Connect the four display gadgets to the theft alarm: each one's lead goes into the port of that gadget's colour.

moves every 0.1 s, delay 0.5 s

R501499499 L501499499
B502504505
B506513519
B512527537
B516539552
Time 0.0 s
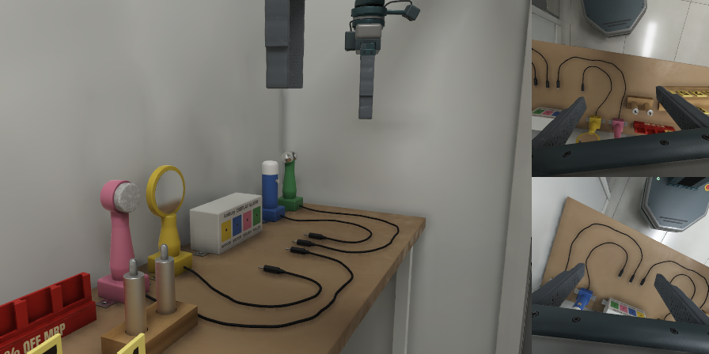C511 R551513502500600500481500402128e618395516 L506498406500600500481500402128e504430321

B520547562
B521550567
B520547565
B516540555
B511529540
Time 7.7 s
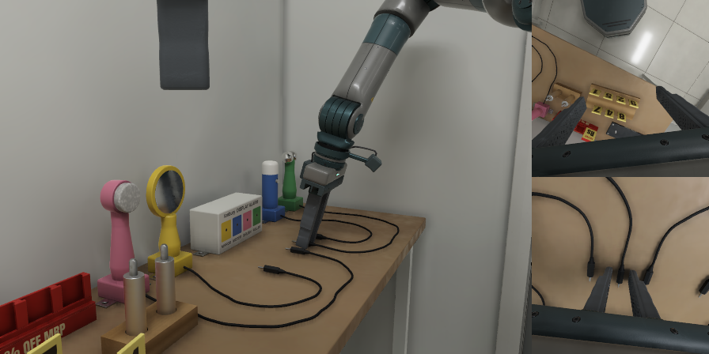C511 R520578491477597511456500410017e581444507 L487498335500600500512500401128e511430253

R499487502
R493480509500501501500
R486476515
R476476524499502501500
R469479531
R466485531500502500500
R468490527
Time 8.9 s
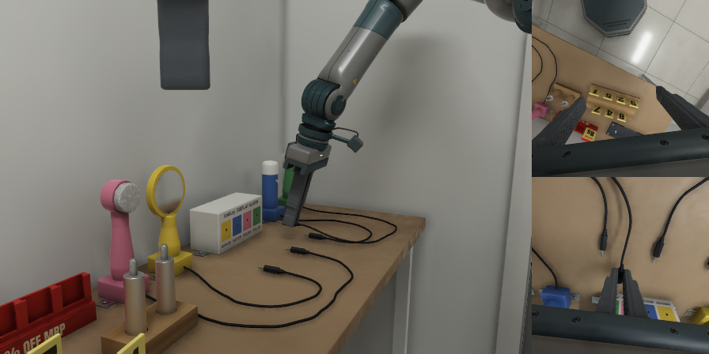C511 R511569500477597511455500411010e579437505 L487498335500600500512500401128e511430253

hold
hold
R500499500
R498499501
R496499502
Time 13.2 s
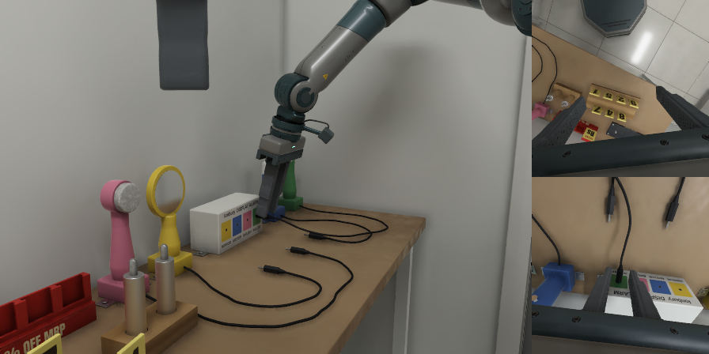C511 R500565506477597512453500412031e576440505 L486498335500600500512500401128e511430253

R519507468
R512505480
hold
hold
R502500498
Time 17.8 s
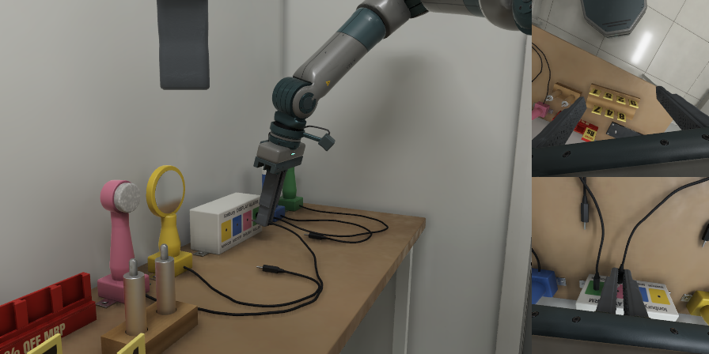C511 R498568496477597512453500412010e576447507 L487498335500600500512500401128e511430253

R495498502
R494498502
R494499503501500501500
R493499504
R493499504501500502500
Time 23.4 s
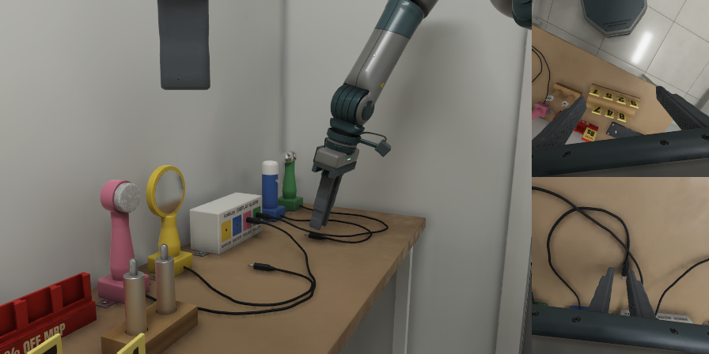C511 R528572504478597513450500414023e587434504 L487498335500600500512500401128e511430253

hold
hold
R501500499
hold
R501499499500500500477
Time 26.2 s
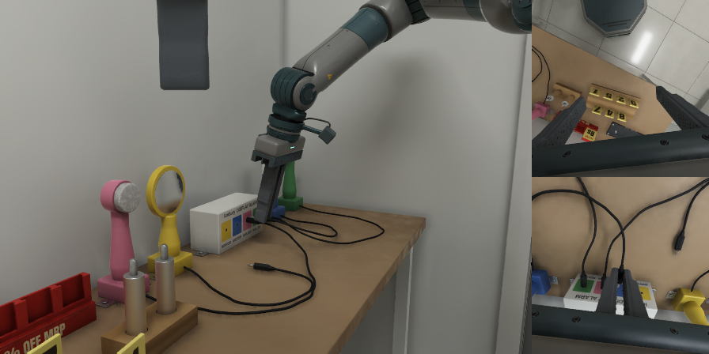C511 R497565488478597512452500412010e578450508 L486498335500600500512500401128e511430253

hold
hold
hold
R499499500
R497499501
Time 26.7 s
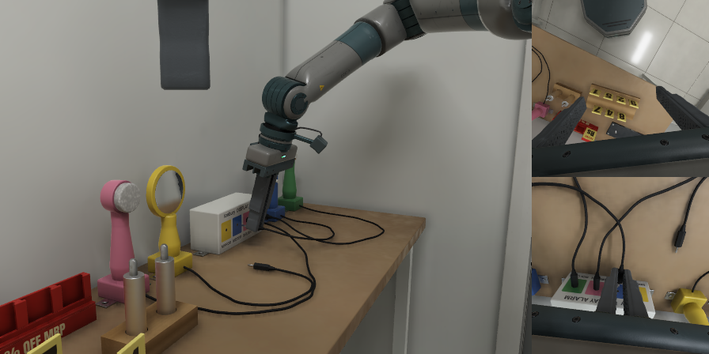C511 R494568487477597512453500412010e576458508 L487498335500600500512500401128e511430253

R495499502
R495498503
R495498502
R495498502
R495499502
R494499503
R494499503501500501500
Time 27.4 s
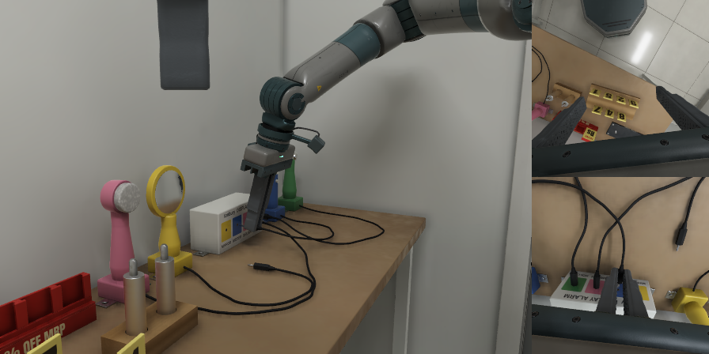C511 R492568488478597512453500412010e575459509 L487498335500600500512500401128e511430253

R493499504
R492499504
R492499504501500502500
R491499505
R490499506502500503500
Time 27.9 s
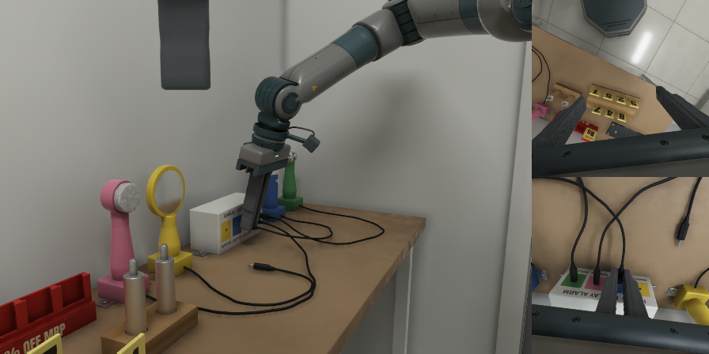C511 R490568489478597512453500412010e575461509 L487498335500600500512500401128e511430253

hold
hold
hold
hold
R499499501500500501500
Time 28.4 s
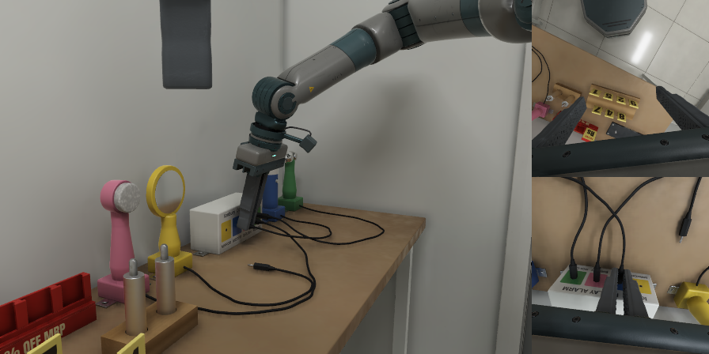C511 R489568489477597512453500412010e574464509 L487498335500600500512500401128e511430253

R503499499
R504499498
R504499498500500500500
hold
hold
hold
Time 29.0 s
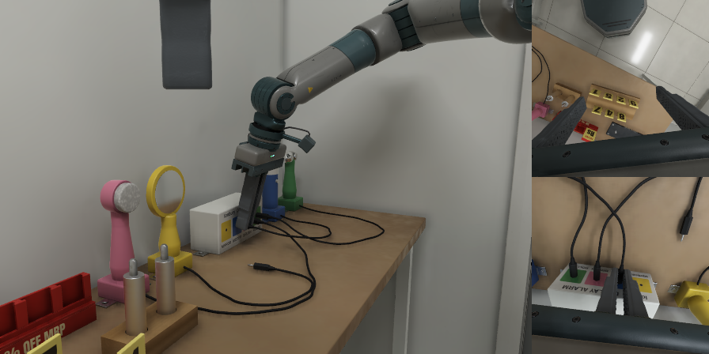C511 R488568490477597512453500412010e574465509 L487498335500600500512500401128e511430253

hold
hold
R502498499500500500500
hold
hold
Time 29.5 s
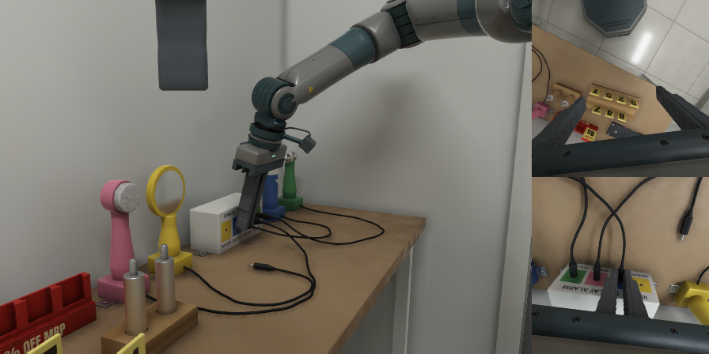C511 R488568490477597512453500412010e574463509 L486498335500600500512500401128e511430253

hold
R502498499500500500521
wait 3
R502497498
R504491496
R508485488500499500500
R512482476500496500500
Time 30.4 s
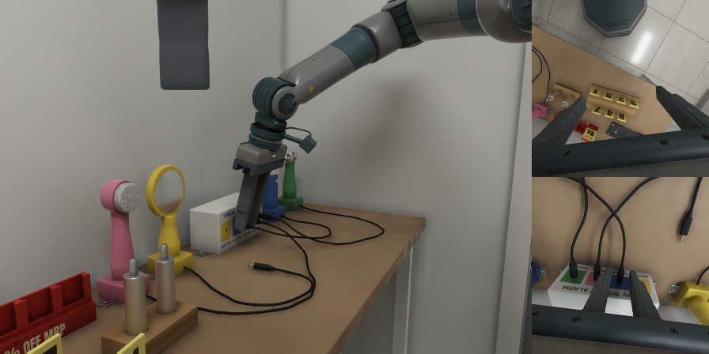C511 R489568490477597512453500412031e575462509 L487498335500600500512500401128e511430253

R515484461500492500500
R518490446500486500500
R520495439500481500500
R519501438500479500500
R517504446500480500500
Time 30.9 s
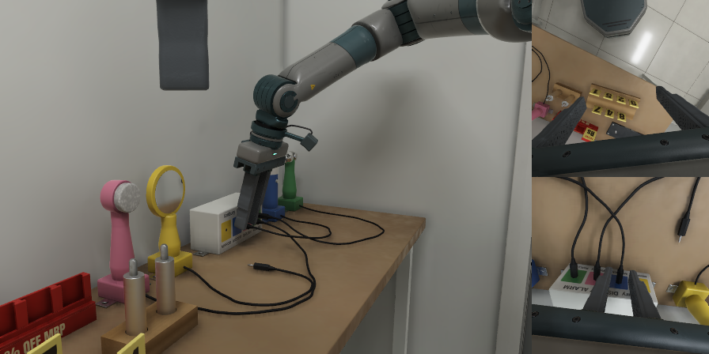C511 R489566489477597512453500412031e575461509 L486498335500600500512500401128e511430253

R513507457500482500500
R510506470500486500500
R506504482500490500500
hold
R502500496
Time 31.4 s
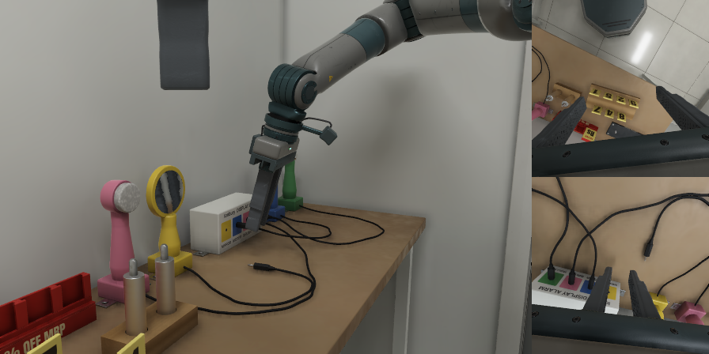C511 R495563470475596508470500405031e575460509 L487498335500600500512500401128e511430253

hold
hold
hold
hold
hold
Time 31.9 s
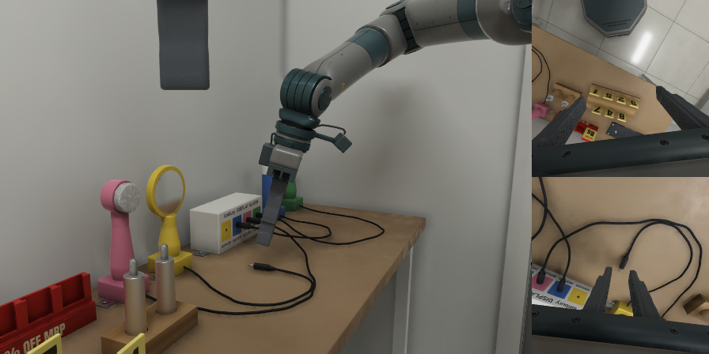C511 R499565458474596504488501401031e574466509 L487498335500600500512500401128e511430253

R500499499
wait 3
R500510498500508500500
R500522496500515500500
R500531496500520500500
R500532497500520500500
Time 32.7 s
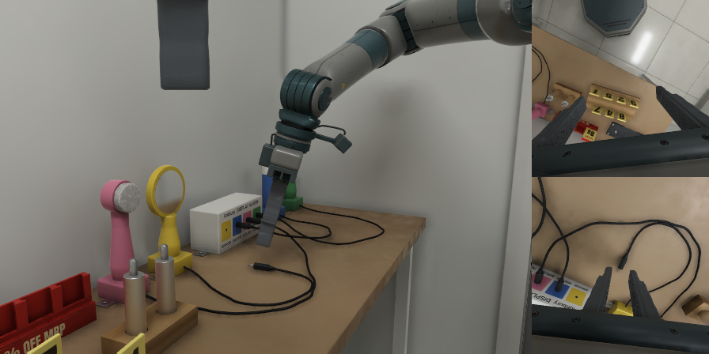C511 R499565458474597503488500401031e574467509 L487498335500600500512500401128e511430253

R501525499500514500500
R502517499
hold
hold
R501500499
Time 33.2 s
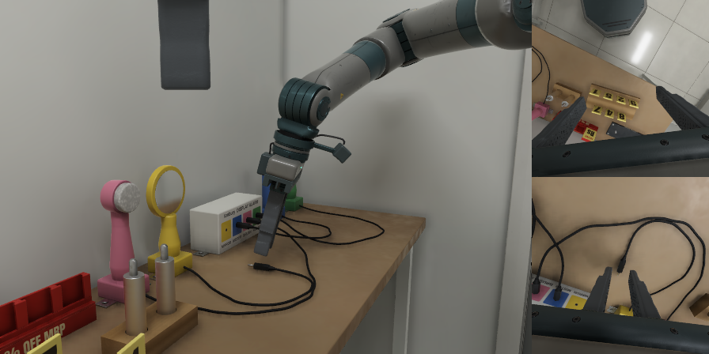C511 R498571457475597506477500403031e572474508 L487498335500600500512500401128e511430253

hold
R501499499500500500469
hold
hold
hold
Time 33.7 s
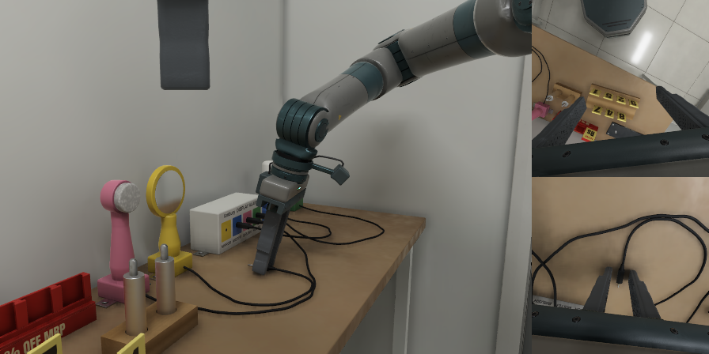C511 R498578457476597509465500406031e571483507 L487498335500600500512500401128e511430253

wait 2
R500493501500501500500
R500487504
R498480513500503501500
R495476523500505501500
R490477535500507500500
R485480543500508500500
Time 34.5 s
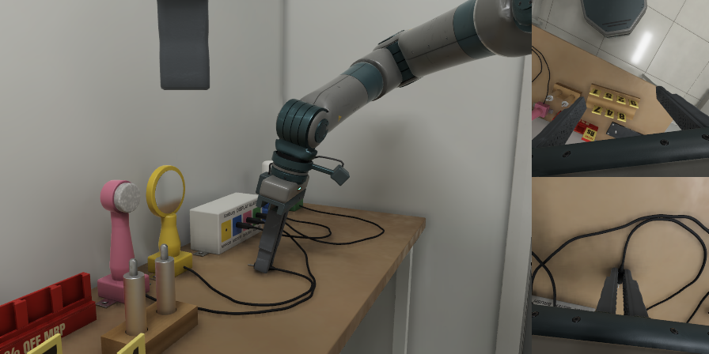C511 R498578457476597509465500406010e571483507 L487498335500600500512500401128e511430253

R482485543500508500500
R481490537500507500500
R483495527501505500500
R487497517
R492499509
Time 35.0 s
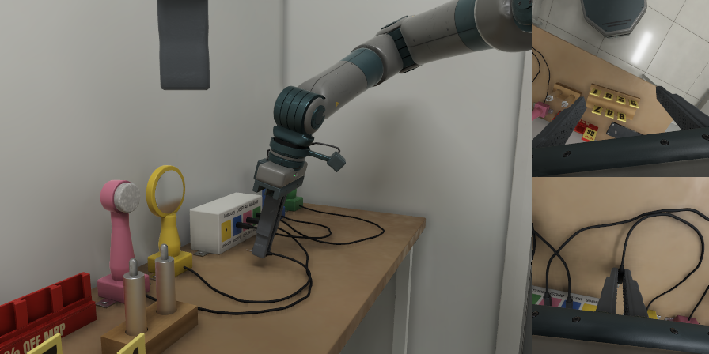C511 R497572463476597510461500408010e572474508 L487498335500600500512500401128e511430253

hold
hold
hold
hold
hold
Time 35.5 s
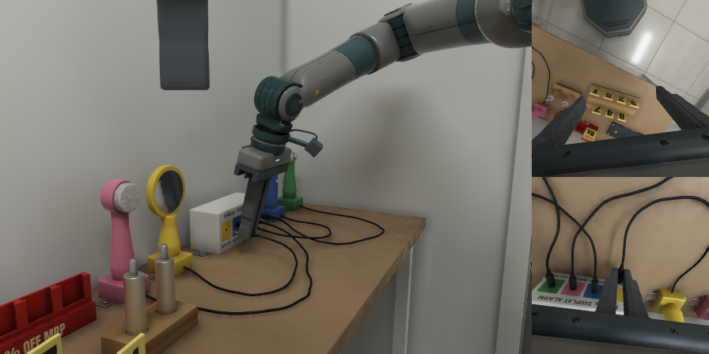C511 R490568477478597512453500412010e573470509 L486498335500600500512500401128e511430253

R499498500
R497498502
R495498502
R495498503
R495499502
R495499503
R495499503
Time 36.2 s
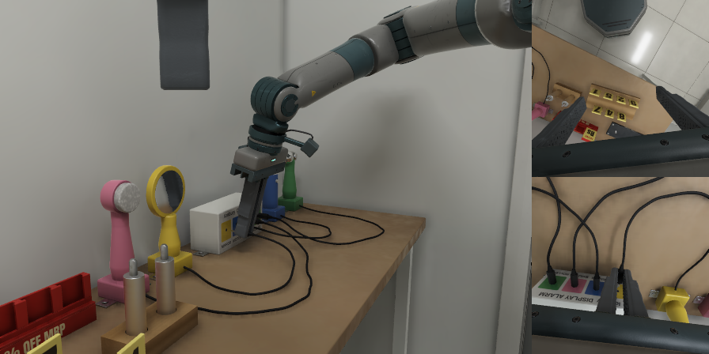C511 R488568478477597512453500412010e572471508 L487498335500600500512500401128e511430253

R495499503
R494498503500501501500
R493498504
R493498504501500502500
R492498504
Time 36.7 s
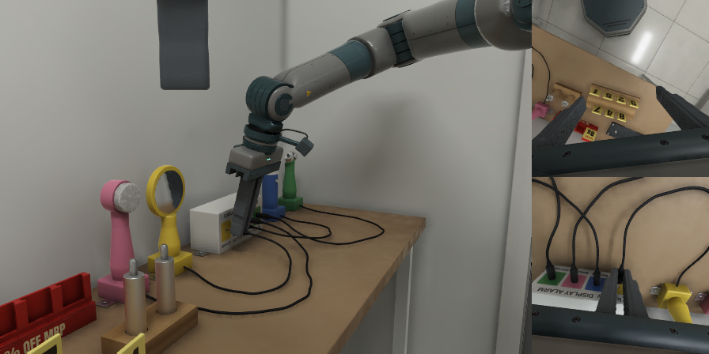C511 R486568479477597512453500412010e572473508 L487498335500600500512500401128e511430253

R491498505502500503500
R490498506
hold
hold
hold
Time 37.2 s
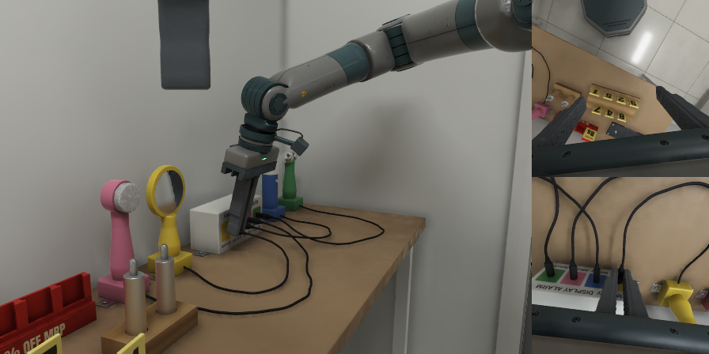C511 R484568480478597512453500412010e571475508 L487498335500600500512500401128e511430253

hold
R498498502501500502500
R503498499500500501500
hold
hold
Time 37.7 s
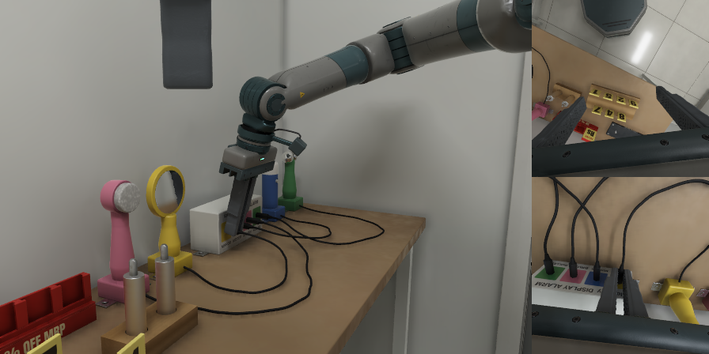C511 R483568480477597512453500412010e571477508 L487498335500600500512500401128e511430253

R503498498
hold
hold
hold
R503498499500500499521
hold
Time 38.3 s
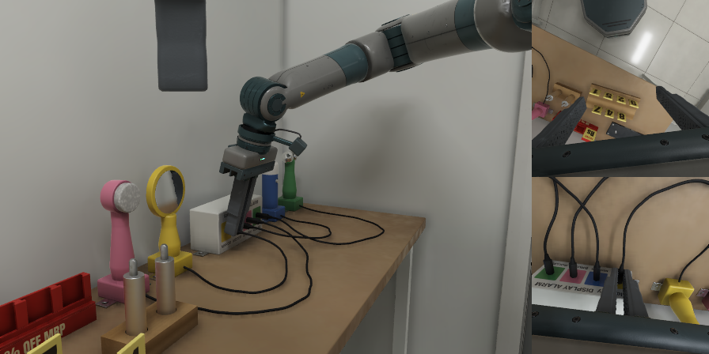C511 R483568480477597512453500412010e571475508 L486498335500600500512500401128e511430253

hold
hold
R501498499
R502492498
R504484497
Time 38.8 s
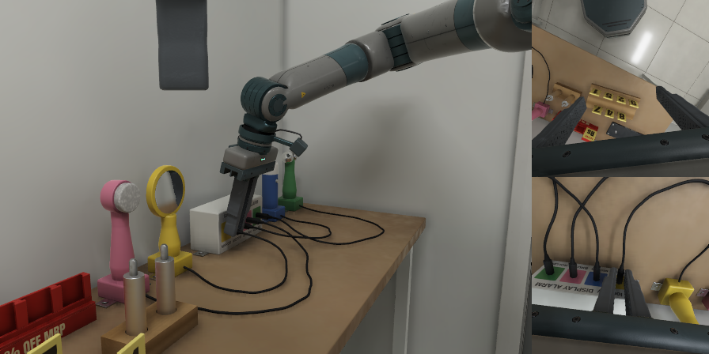C511 R484568480477597512453500412030e571475508 L486498335500600500512500401128e511430253

R508472495
R514463493500500501540
R522456488500500500540
R529453485500500500540
R534456482500500500540
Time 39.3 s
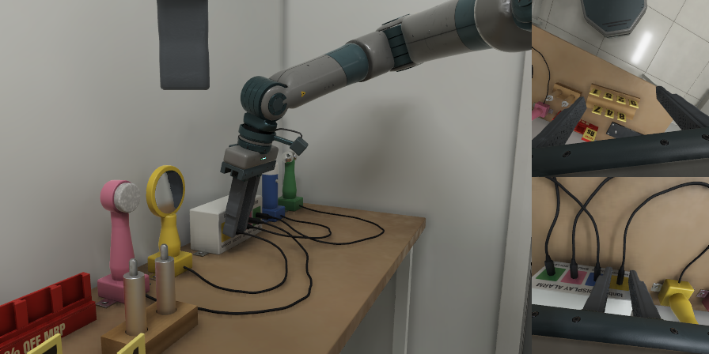C511 R484568480478597512453500412031e571475508 L486498335500600500512500401128e511430253

R536462481500500500540
R533471483
R528479485
R519488490
hold
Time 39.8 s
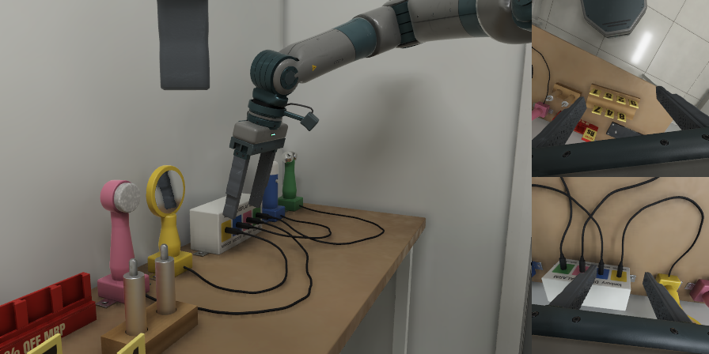C511 R489555477477597512453500412088e575461509 L487498335500600500512500401128e511430253

R505497498
hold
hold
hold
hold
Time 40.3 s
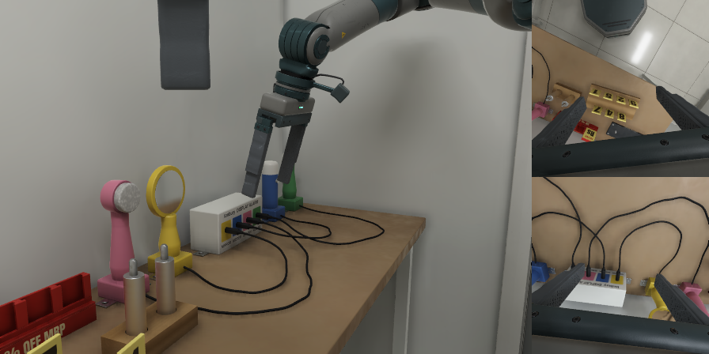C511 R501544471477596512453500412128e581444507 L487498335500600500512500401128e511430253

hold
hold
hold
hold
hold
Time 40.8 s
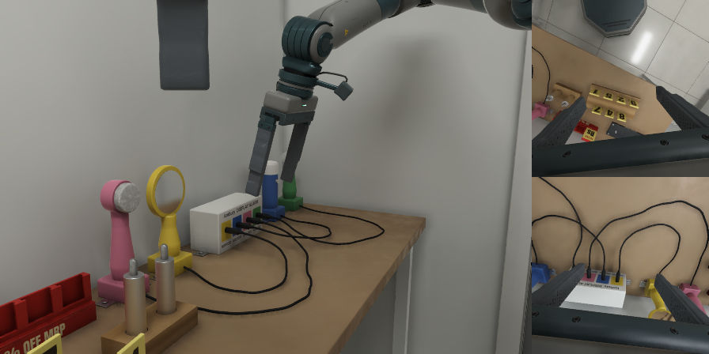C511 R502543471477597512453500412128e581443506 L487498335500600500512500401128e511430253

hold
hold
hold
hold
hold
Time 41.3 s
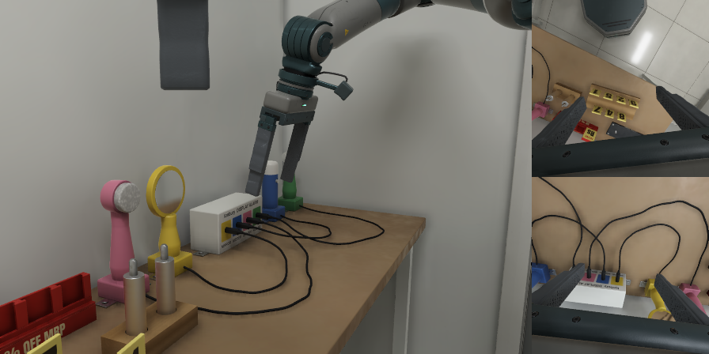C511 R502543471477597512453500412128e581443506 L487498335500600500512500401128e511430253

done
